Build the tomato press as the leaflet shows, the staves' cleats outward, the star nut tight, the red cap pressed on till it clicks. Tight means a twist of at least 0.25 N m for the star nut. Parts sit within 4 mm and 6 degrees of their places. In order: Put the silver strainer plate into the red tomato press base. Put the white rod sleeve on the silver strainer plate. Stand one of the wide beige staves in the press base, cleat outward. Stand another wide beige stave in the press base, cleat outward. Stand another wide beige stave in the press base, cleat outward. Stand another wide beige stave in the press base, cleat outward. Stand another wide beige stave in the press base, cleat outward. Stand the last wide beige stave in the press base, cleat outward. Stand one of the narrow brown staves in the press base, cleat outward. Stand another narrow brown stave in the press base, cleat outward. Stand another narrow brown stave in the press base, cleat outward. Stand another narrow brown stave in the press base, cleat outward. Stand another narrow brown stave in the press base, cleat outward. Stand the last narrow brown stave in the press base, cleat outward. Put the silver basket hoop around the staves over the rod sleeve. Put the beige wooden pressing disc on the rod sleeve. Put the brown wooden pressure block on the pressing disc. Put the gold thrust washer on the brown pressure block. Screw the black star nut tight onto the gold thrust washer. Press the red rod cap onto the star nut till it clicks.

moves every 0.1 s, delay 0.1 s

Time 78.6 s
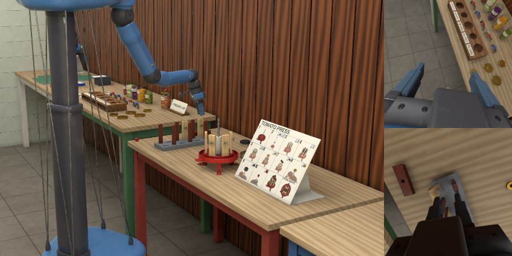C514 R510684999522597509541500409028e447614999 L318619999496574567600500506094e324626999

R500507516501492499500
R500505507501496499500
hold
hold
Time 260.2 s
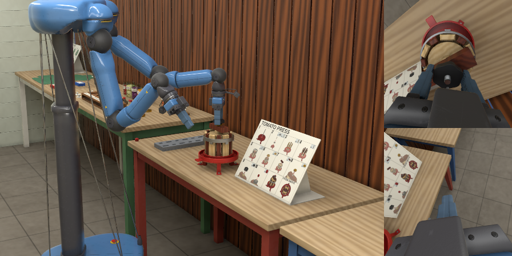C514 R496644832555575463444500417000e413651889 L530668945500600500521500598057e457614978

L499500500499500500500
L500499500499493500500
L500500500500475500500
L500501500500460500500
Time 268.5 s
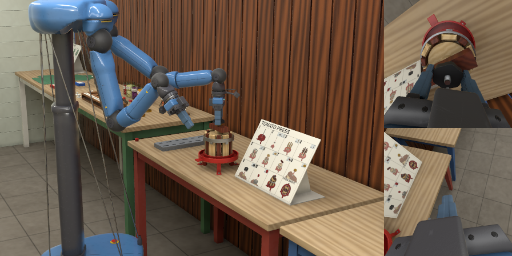C514 R496644832555575463444500417000e413651889 L530668945500600499518501598057e457614978

L499500500500498500500
hold
hold
hold
L499500500500498500510
L499500500500498500508
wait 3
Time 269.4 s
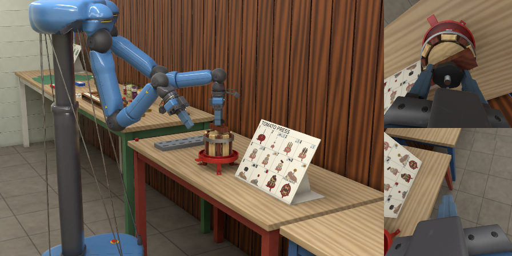C514 R496644832555574463444500417000e413651889 L530668945500600499517501598065e456614978

hold
hold
L500493500
L500482500500500500477
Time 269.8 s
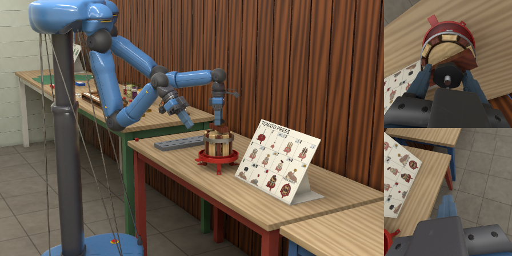C514 R496644832555574463444500417000e413651889 L530667945500600499517501599065e456614978

L496477503500499498500
L491474507499498495500
L482472515499496491500
L471480524499493488500
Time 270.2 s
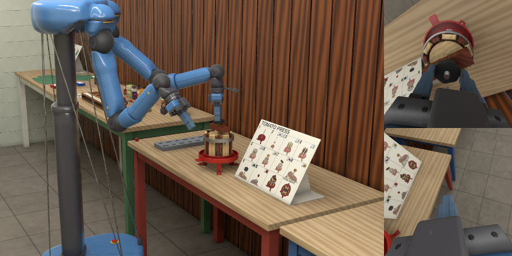C514 R498645831555575463444500417000e413651889 L527659947508600498513501599042e451622980

L464501530499490489500
L477506523499492493500
L494506509
hold
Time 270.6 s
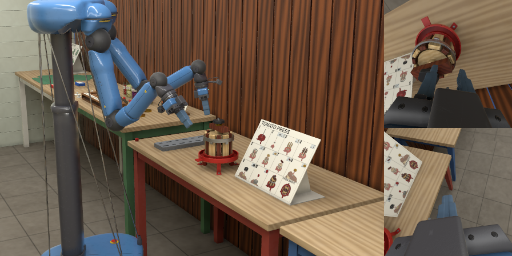C514 R496644833556574463444500417000e412651889 L517659957519598498503502600042e439635986

L501503499501500500500
hold
hold
hold
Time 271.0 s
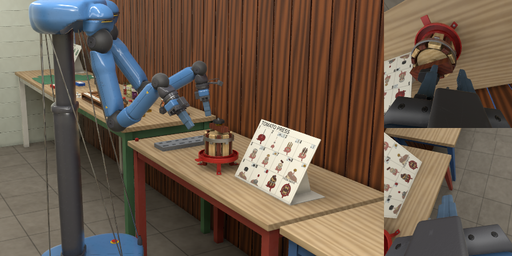C514 R496644832555575463444500417000e413651889 L517660956519598499503501600042e439635986

hold
hold
hold
L494506508500497499500
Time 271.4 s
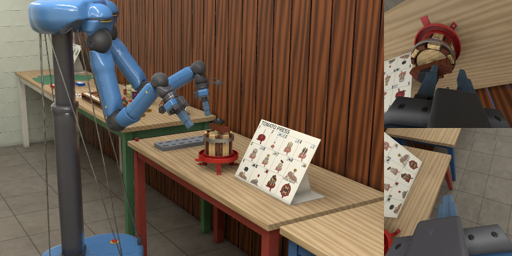C514 R496644832555575463444500417000e413651889 L517660956519598499503501600042e439635986

L486511518500493499500
L476518529500489498500
L469523538500486498500
L464525544500484499500
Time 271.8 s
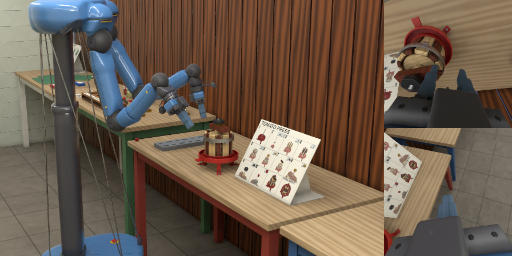C514 R496644832556574463444500417000e413651889 L508667968522598502488501599042e427643993

L462525546500482500500
L461525547500481502500
L460524547500482503500
L459523547499482504500
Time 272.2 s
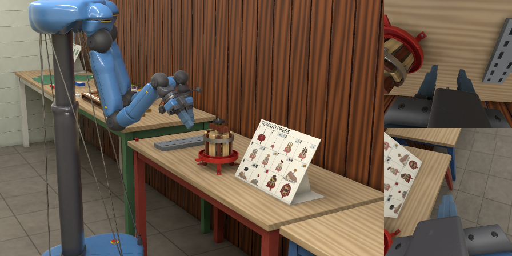C514 R496644832556575463444500417000e413651889 L491678989519598507461501592042e408651999

L458523547498481505500
L458522547498481505500
L458521547497481506500
L457521546496481506500
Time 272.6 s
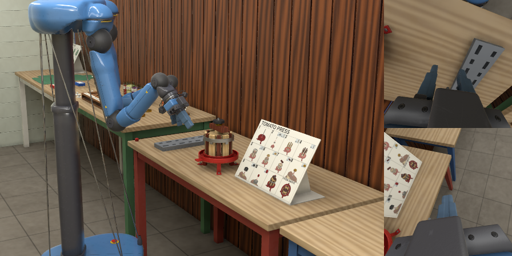C514 R496644832556574463444500417000e413651889 L473687999509599507436501577042e391654999

L458521546495482506500
L458521546494482506500
L458521546494482506500
L458521545494482505500
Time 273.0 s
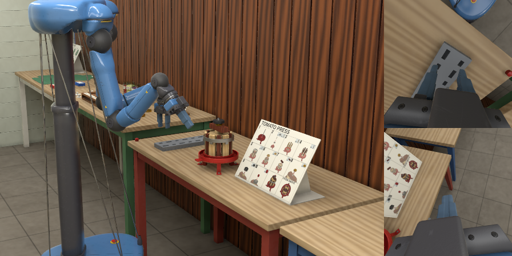C514 R496644832556574463444500417000e413651889 L454696999500600499417501556042e380654999

L458520545493482504500
L458520545493482504500
L457519545494481504500
L457518543495482503500
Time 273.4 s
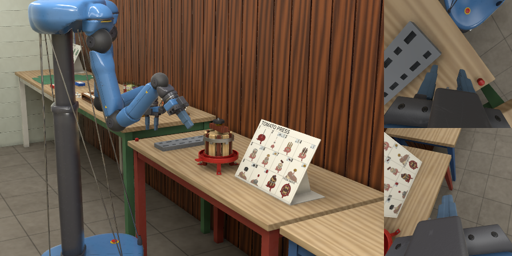C514 R496644832556574463444500417000e413651889 L435704999496599487405501530042e381654999

L459517541496483502500
L464515536497484501500
L470514529498487501500
L479512521499491501500
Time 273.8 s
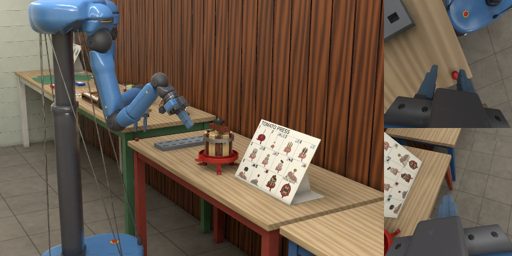C514 R496644832556574463444500417000e413651889 L420711999499598480400501506042e386654999

L487511513499495501500
L494507507500498501500
hold
hold
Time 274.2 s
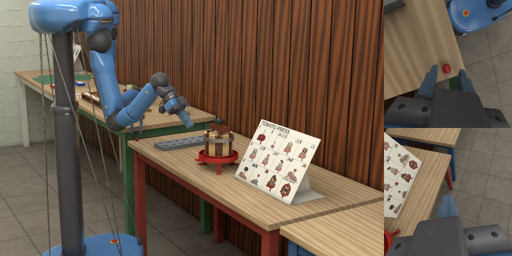C514 R496644832555574463444500417000e413651889 L416714999499598479400500501042e387654999

L500500500
L500501500
L500507500
L501514500
L501519499
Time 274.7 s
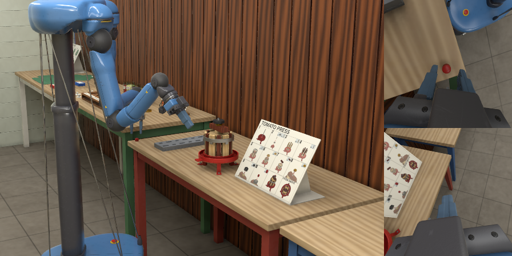C514 R496644832556574463444500417000e413651889 L416716999499598479400500501042e387654999

L501521499
L500517500
L500510500
L500505500
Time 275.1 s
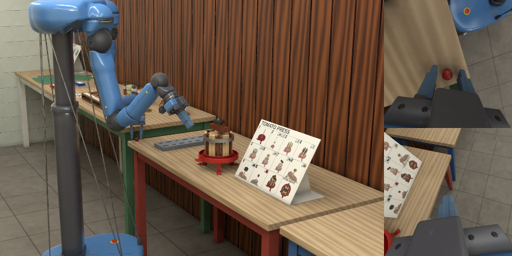C514 R496644832555574463444500417000e413651889 L416723999499598479400500501042e387654999

hold
hold
hold
L500500500500500500460
L500500500500500500460
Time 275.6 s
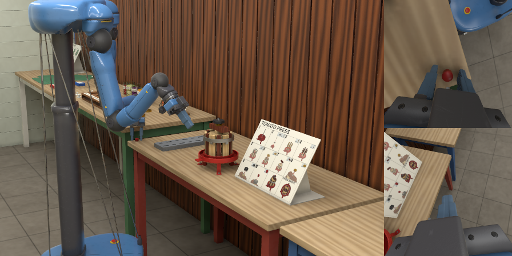C514 R496644832555574463444500417000e413651889 L417724999499598479400500501042e387654999

L500501500500500500460
L500501500500500500462
hold
hold
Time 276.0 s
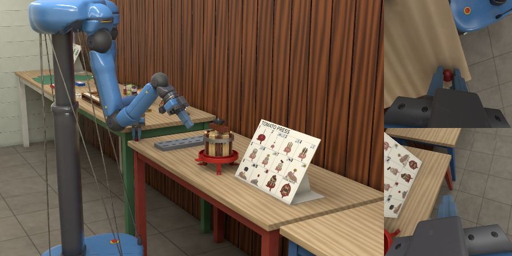C514 R496644832555574463444500417000e413651889 L417724999499598479400500501021e387654999

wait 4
L502491498
L506482495500499500500
L517479484499496500500
L529479472498493500500
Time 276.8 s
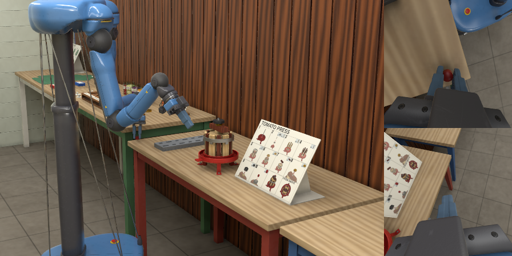C514 R496644832556574463444500417000e413651889 L419719999500598479400500500021e386654999

L537478464498491499500
L541478459498490499500
L543478457497489499500
L543478456497489499500
